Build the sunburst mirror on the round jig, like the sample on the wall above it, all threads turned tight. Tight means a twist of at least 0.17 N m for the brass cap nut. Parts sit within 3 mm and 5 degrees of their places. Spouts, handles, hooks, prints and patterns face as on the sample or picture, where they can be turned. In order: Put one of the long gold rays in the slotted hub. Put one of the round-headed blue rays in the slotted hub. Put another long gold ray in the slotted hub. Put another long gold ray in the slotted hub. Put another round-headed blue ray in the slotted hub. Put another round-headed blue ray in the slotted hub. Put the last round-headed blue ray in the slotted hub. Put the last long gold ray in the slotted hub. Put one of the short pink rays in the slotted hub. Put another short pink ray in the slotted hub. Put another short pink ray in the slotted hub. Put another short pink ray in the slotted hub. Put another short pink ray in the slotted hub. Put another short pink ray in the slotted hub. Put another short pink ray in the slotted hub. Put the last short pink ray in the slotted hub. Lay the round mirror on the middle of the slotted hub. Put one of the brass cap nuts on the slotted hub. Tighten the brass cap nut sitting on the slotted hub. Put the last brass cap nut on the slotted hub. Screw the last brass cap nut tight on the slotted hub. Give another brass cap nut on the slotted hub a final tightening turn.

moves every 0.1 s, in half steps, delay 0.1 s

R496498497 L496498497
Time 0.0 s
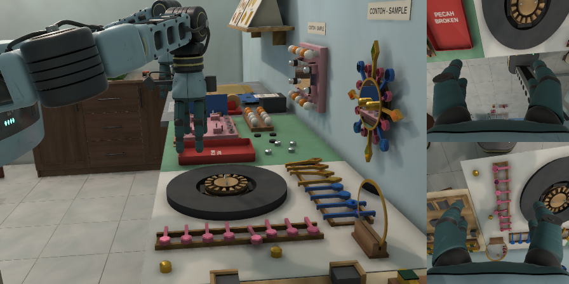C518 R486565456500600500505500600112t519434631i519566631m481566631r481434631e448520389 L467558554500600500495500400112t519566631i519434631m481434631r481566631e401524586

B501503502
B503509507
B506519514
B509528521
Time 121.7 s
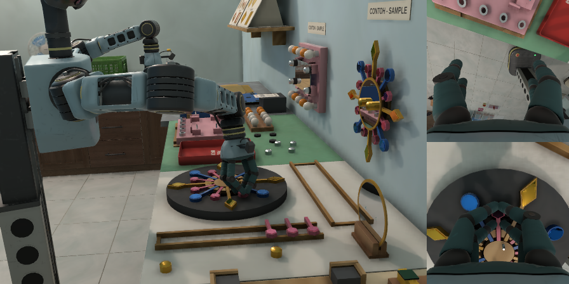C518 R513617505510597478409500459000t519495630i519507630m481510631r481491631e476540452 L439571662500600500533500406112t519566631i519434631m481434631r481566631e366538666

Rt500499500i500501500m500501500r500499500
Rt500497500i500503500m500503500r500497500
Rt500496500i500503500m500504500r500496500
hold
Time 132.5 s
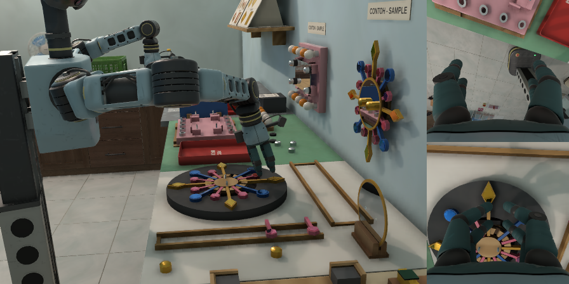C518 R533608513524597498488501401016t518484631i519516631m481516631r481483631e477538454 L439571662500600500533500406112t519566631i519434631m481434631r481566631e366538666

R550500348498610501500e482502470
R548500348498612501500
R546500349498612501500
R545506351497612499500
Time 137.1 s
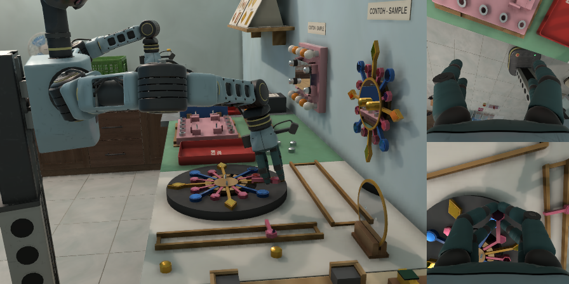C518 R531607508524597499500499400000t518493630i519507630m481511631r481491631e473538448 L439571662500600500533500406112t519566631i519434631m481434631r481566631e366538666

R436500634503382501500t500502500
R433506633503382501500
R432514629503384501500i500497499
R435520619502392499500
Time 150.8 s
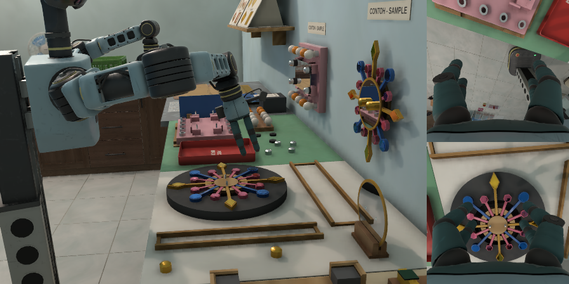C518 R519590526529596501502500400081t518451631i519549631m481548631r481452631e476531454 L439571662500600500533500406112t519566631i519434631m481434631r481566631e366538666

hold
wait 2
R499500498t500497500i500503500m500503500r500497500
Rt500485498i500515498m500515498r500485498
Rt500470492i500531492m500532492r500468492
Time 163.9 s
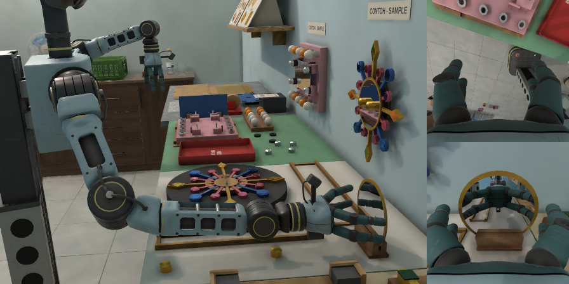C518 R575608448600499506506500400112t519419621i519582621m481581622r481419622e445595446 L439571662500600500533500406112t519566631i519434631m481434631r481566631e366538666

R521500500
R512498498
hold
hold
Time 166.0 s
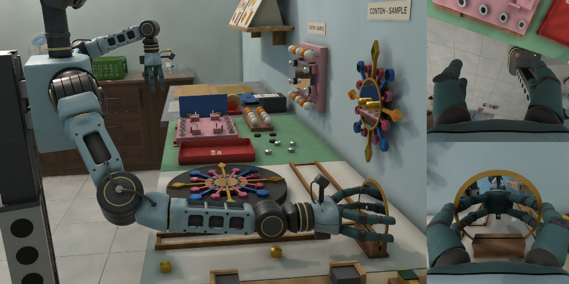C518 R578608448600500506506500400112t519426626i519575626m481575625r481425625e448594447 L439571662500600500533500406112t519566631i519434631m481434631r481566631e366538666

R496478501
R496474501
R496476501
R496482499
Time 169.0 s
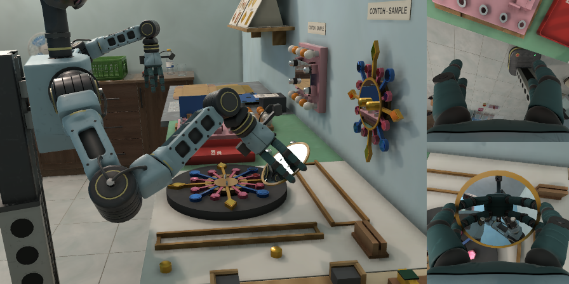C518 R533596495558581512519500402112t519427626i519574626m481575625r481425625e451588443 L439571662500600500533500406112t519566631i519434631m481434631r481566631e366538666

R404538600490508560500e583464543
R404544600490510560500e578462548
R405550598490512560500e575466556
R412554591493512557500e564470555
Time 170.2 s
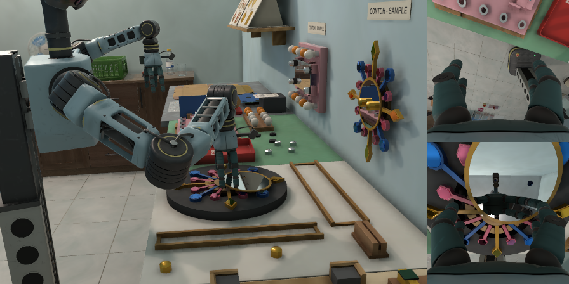C518 R504614525502600500506500400112t519429628i519571629m481571628r481430629e472579458 L439571662500600500533500406112t519566631i519434631m481434631r481566631e366538666

R499482498t500494496i500506495m500506496r500494496e508486499
R507474496500502500500t500490493i500512492m500511493r500489493e514472498
R517470493500506500500i500510493e517462495
R530470488500512500500t500494496e518458496
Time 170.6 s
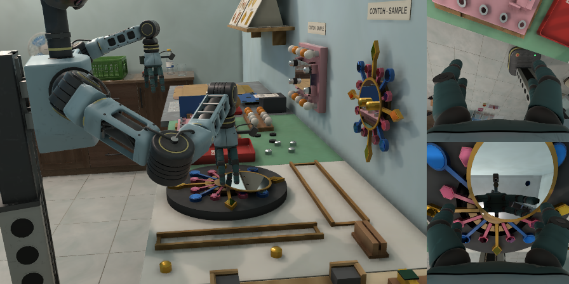C518 R505611525502600500505500400112t519421623i519579623m481579623r481422624e473575457 L439571662500600500533500406112t519566631i519434631m481434631r481566631e366538666

R543472484501516502500m500503498e516460497
R553476481501520502500e517460501
R555480480501520502500e516462503
R545486483501516502500e512472505
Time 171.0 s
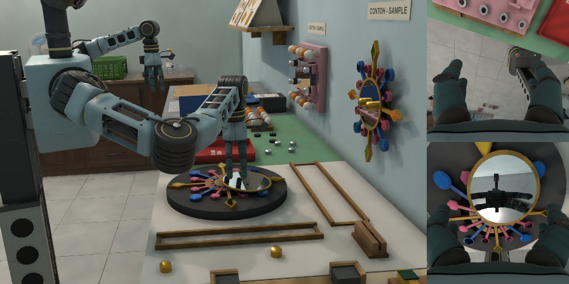C518 R513607522500600500495500400112t519418621i519581621m481581622r481419622e476569457 L439571662500600500533500406112t519566631i519434631m481434631r481566631e366538666

R534492487500512500500
R518498492
hold
hold
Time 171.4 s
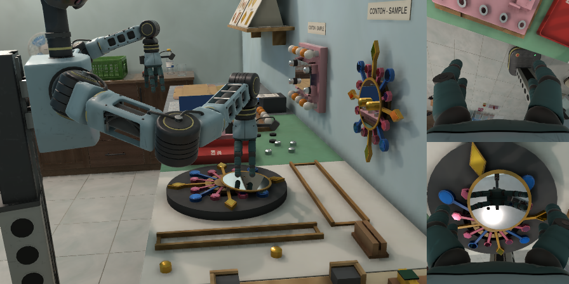C518 R517606521500600500490500401112t519418621i519581621m481581622r481419622e477567458 L439571662500600500533500406112t519566631i519434631m481434631r481566631e366538666

hold
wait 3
R499504498503498501500t500502500i500496502m500497501r500502501
R499510496503496503500t500507503i500488506m500489505r500510505
R499518496502494508500t500503502i500494504m500495503r500505503
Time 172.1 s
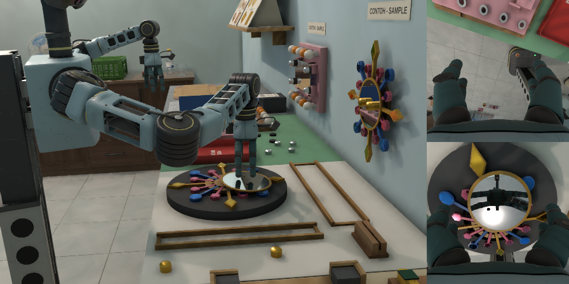C518 R517606521499600500491500400112t519421622i519578623m481579623r481421623e477567458 L439571662500600500533500406112t519566631i519434631m481434631r481566631e366538666

R498524494503492510500t500499501i500502500m500501500r500499500
R498528494504490511500t500497499m500505498
R498530494506490511500
R498532494502492508500
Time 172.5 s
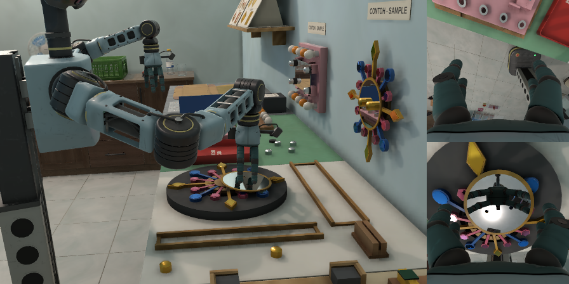C518 R517611520493600502496502400112t519420623i519579623m481579623r481421623e476568458 L439571662500600500533500406112t519566631i519434631m481434631r481566631e366538666

R497532497
R496530499i500500499
R496526499
R496518499
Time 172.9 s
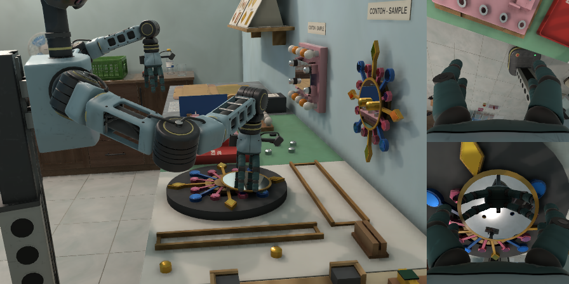C518 R517616520491600502498502400112t519420622i519580623m481580623r481420623e476570458 L439571662500600500533500406112t519566631i519434631m481434631r481566631e366538666

R497512499
hold
hold
hold
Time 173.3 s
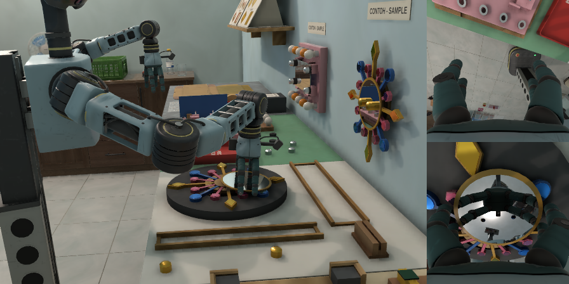C518 R517618520491600502498502400112t519420622i519580622m481580623r481420623e476570458 L439571662500600500533500406112t519566631i519434631m481434631r481566631e366538666

Rt500505504i500491506m500494504r500508505
hold
Rt500506504i500496503
Rt500502501i500499500m500498501r500503502
Rt500508503i500490504m500489504r500513505
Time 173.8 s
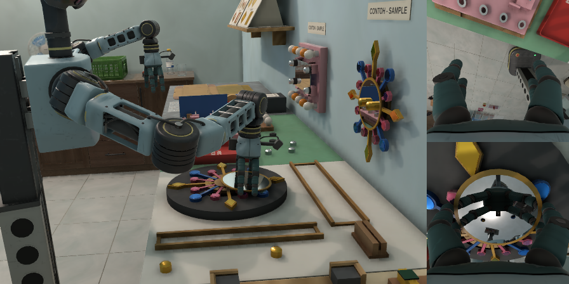C518 R517617520492600502498502400112t519424626i519577625m481577625r481424626e476570458 L439571662500600500533500406112t519566631i519434631m481434631r481566631e366538666

Rt500507503m500490505r500511505
hold
Ri500489505m500490505r500511505
Rt500506503i500488506m500488505r500512505
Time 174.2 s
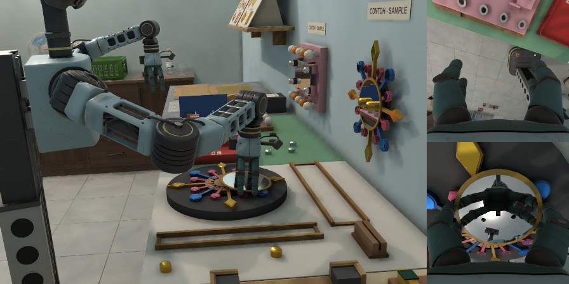C518 R517617520492600502498502400112t519425626i519576625m481576625r481425626e476570458 L439571662500600500533500406112t519566631i519434631m481434631r481566631e366538666

Rt500507503i500486506m500487505r500514505
Rt500508504i500485507m500485506r500515506
Rt500509504i500483506m500485506r500517506
Rt500510504i500482507m500483507r500518507
Rt500511504i500480507m500482507r500520507
Rt500512505i500479508m500480508r500521508
Rt500513505i500477508m500479508r500523508
R499500498i500476508m500477508r500524508
R497496499501500497500t499514505i500474508m500476508r500526508
R497492499501502496500t499515505i500473508m500474508r500527508
R496488499499502492500t499516506i500471509m500473509r500529509
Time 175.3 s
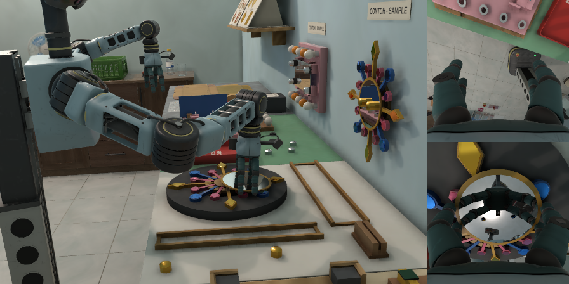C518 R517617520493600502498502400112t519427626i519575626m481575626r481426626e476570457 L439571662500600500533500406112t519566631i519434631m481434631r481566631e366538666

R494486500497504490500t499517506i500470509m500472509r500530509
R486486502497504490500
R478496505498504492500t500521504i500472505m500470505r500531504
R471500507500502494500t500512503i500486503m500483503r500519502
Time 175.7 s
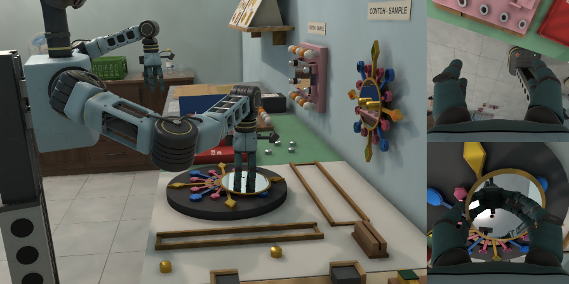C518 R515614521498600500496500400093t518443632i519552633m481555633r481445633e475569457 L439571663500600500533500406112t519566631i519434631m481434631r481566631e366538666

R464504512501502496500t500507501i500495501m500491501r500511500
R456506514t500501499i500500499m500498499r500503499
R453508517t500498499i500503499m500501499r500498499
R453506517i500502499r500497499
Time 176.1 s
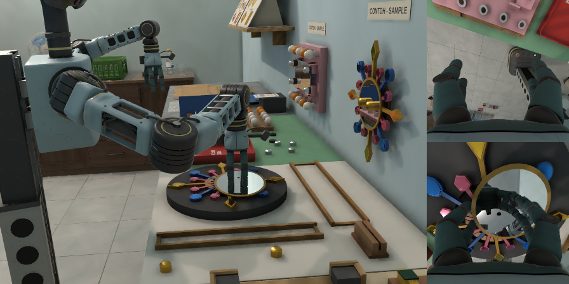C518 R510614523501600499495499400085t519449633i519551633m481552633r481453633e475570456 L439571662500600500533500406112t519566631i519434631m481434631r481566631e366538666

R459506515t500486499i500519496m500518497r500479497
R468506512t500482497i500524493m500524494r500477496
R479506507t500483496i500524492m500524492
R490504501m500518492
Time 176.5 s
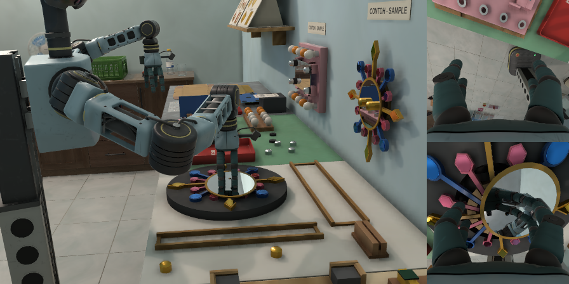C518 R504614526500600500495500400112t519433630i519572628m481572629r481433630e474571456 L439571662500600500533500406112t519566631i519434631m481434631r481566631e366538666

Ri500501499m500505497r500496498
Ri500495502m500496501
R497496499t500494496i500500499m500499500r500493496
R499488498500504500500t500491494i500505496m500503497r500491494
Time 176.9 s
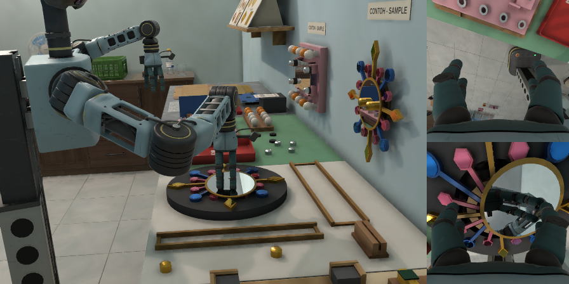C518 R504614526500600500495500400112t519428628i519574627m481575626r481429628e474571456 L439571662500600500533500406112t519566631i519434631m481434631r481566631e366538666

R498478494500510500500m500505496
R501470489500524500500
R501468483500542500500
R503468476500564500500
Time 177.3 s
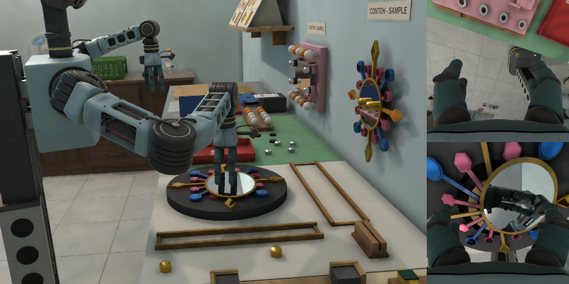C518 R504610525500600500483500401112t519420623i519580623m481580623r481421623e474569455 L439571662500600500533500406112t519566631i519434631m481434631r481566631e366538666

R502470468500582500500
R505474463500596500500
R506480460500602500500
R506486460500602500500
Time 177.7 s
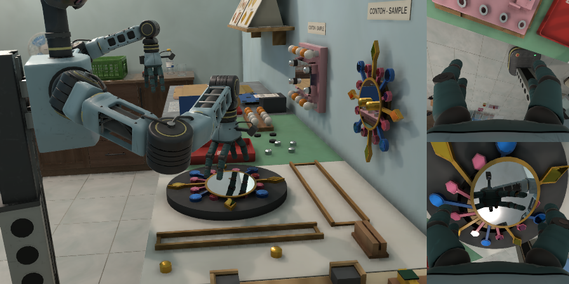C518 R505606519500600500437501422112t519420623i519580623m481580622r481421623e473568451 L439571662500600500533500406112t519566631i519434631m481434631r481566631e366538666

R505490463500594500500
R503494470500578500500
R502498479500558500500
R500500487498534501500
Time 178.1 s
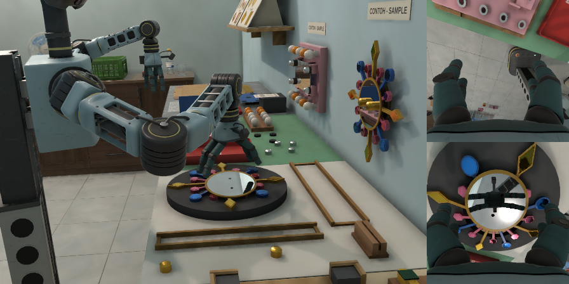C518 R506605514501600500408501460112t519420623i519580623m481580622r481421623e470567448 L439571662500600500533500406112t519566631i519434631m481434631r481566631e366538666

hold
hold
hold
hold
hold
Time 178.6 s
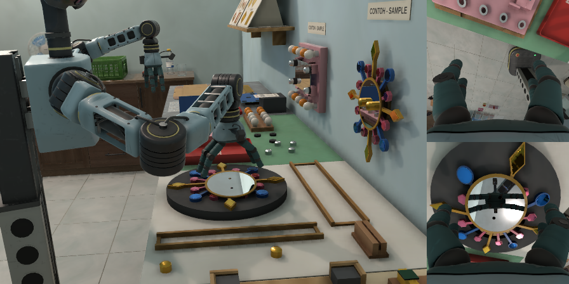C518 R506605513500600500406500466112t519420623i519580623m481580622r481421623e470567448 L439571662500600500533500406112t519566631i519434631m481434631r481566631e366538666

hold
R499504498504500501500
R500510500509500501500
R498520501513500500500
R498526501517502501500
R498530501519502500500
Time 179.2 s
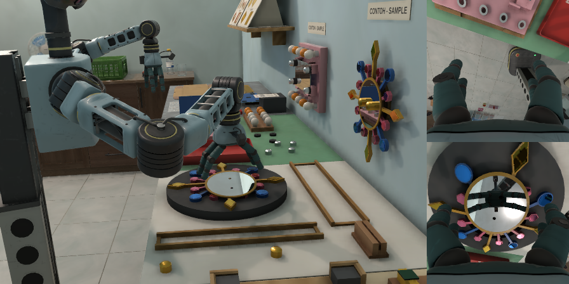C518 R506608514500600505406502466112t519420623i519580623m481580622r481421623e469568446 L439571662500600500533500406112t519566631i519434631m481434631r481566631e366538666

R498532501519502500500
R498534501513500500500
R499534503
R499530503
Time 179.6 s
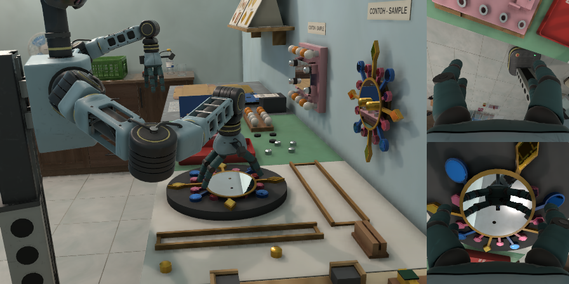C518 R506613514499599514406504467112t519420623i519580623m481580622r481421623e466569443 L439571662500600500533500406112t519566631i519434631m481434631r481566631e366538666

R499524503
R499518503
R498512501
hold
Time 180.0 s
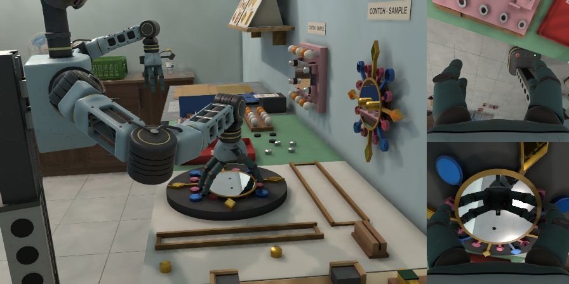C518 R506617515499599514406504467112t519420623i519580623m481580622r481421623e465570443 L439571662500600500533500406112t519566631i519434631m481434631r481566631e366538666

hold
hold
Rt500506504i500494504m500494504r500505504
hold
Rr500505503
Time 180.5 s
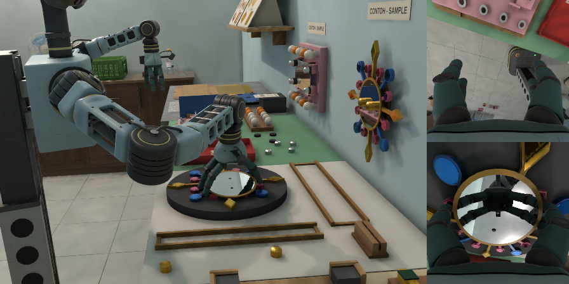C518 R506617515499599514406504467112t519423625i519577625m481577624r481423625e465570443 L439571662500600500533500406112t519566631i519434631m481434631r481566631e366538666

Rt500503501i500495502r500504502
Rt500506502i500491504m500492503r500509503
Rt500508503i500487505m500488505r500513505
Ri500487505m500488505
Rt500508503m500488505
hold
hold
Rr500512505
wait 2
R498502501494500500500
R498500501487500500500
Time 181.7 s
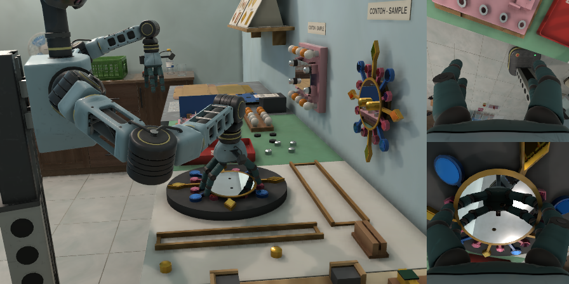C518 R506617515499599514406504467112t519425625i519575625m481575625r481425625e466570443 L439571662500600500533500406112t519566631i519434631m481434631r481566631e366538666

R497500505483500499500
R497498509481502500500
R493498519485502499500
R491498526489502499500
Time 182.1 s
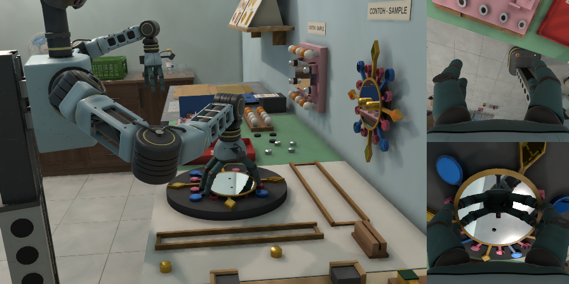C518 R506617516499600505406501467112t519426625i519575625m481575625r481425625e469571448 L439571662500600500533500406112t519566631i519434631m481434631r481566631e366538666

R489500533493500498500
R488500535496500499500
R489500531
R490500526
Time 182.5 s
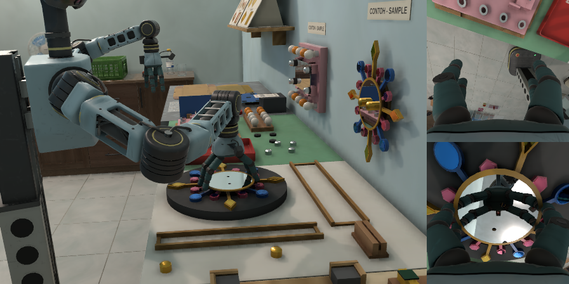C518 R505616521500600501405500467112t519425625i519575625m481575625r481425626e472573453 L439571662500600500533500406112t519566631i519434631m481434631r481566631e366538666

R492502520
R496502514
hold
R499500503
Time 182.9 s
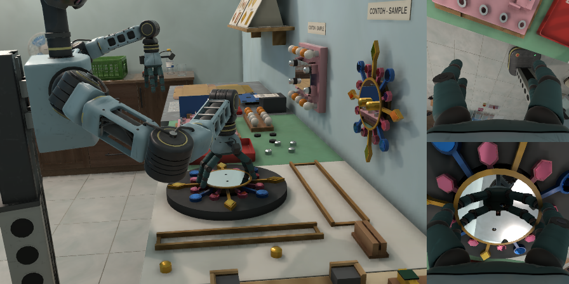C518 R504616524500600500405500467112t519425625i519575625m481575625r481425626e473574455 L439571662500600500533500406112t519566631i519434631m481434631r481566631e366538666

Rt499508504i500487506m500489505
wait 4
R497500503
R497500505
R496500508
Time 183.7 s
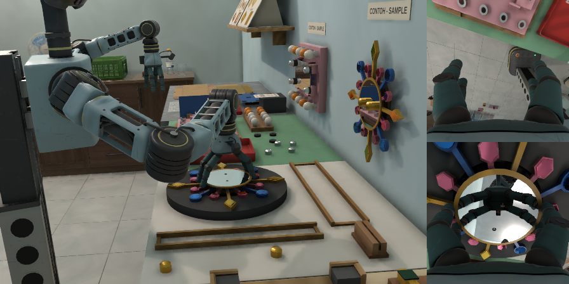C518 R503616525500600500405500467112t519425625i519575625m481575625r481425626e473574456 L439571662500600500533500406112t519566631i519434631m481434631r481566631e366538666

R498500507
R497502505
hold
R497502499
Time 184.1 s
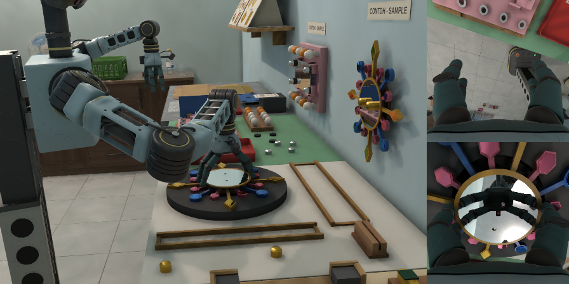C518 R503617526500600500405500467112t519426626i519575626m481575625r481425626e473574456 L439571662500600500533500406112t519566631i519434631m481434631r481566631e366538666

R497502499
R497504499
R497504499
hold
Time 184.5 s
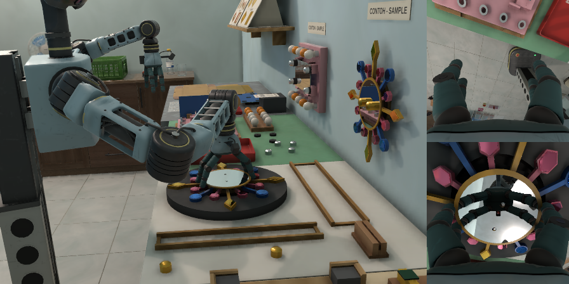C518 R503617526500600500405500467112t519426626i519575626m481575625r481425626e473575456 L439571662500600500533500406112t519566631i519434631m481434631r481566631e366538666

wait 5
R499500496
hold
hold
hold
Rt500506503i500491504m500492503r500508503
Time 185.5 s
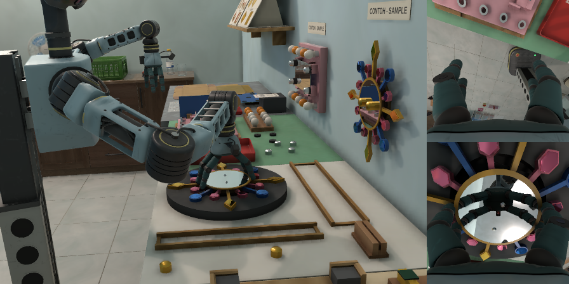C518 R503618526500600501405500467112t518426626i519575626m481575625r481425626e473575456 L439571662500600500533500406112t519566631i519434631m481434631r481566631e366538666

Rt500502501i500497501m500497501r500503501
Rt500499499i500501499m500501499r500499499
Rt500497498i500503498m500503498r500497498
Rt500495497i500505497m500505497r500495497
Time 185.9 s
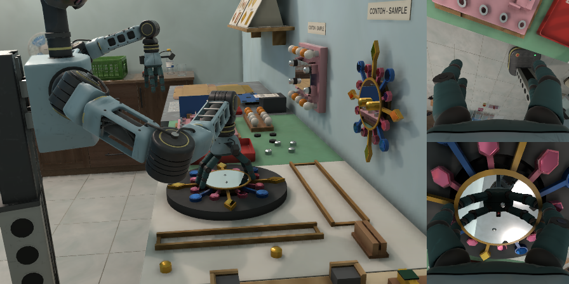C518 R503618526500600501405500467112t519423624i519577624m481577624r481423624e473575456 L439571662500600500533500406112t519566631i519434631m481434631r481566631e366538666

Rt500490494i500510494m500509495r500490494
Rt500492495i500508495r500492495
hold
Rt500498499
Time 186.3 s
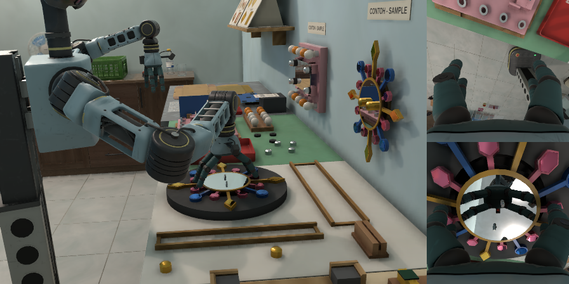C518 R503618526500600500405500467112t519416620i519585619m481585619r481416620e473575456 L439571662500600500533500406112t519566631i519434631m481434631r481566631e366538666

Rr500498499
hold
R499498498
R499496498
R499490498
R497486499
